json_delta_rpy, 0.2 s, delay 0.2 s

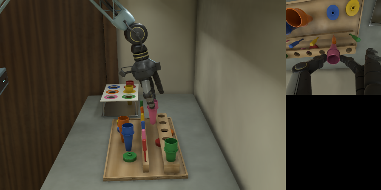R 785 -129 144, 20 -8 -98, 34 94 0, 34, tips 0 -30 175, 30 107 171, 0 27 177, -30 107 171. Camera 508 -1234 570, 20 92 -33, 98 -22 -2

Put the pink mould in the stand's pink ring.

{"arm": {"position": {"x": -14.9, "y": 27.0, "z": 32.7}, "rotation": {"roll": 0.1, "pitch": 0.3, "yaw": 3.3}, "grip": 0.13}}
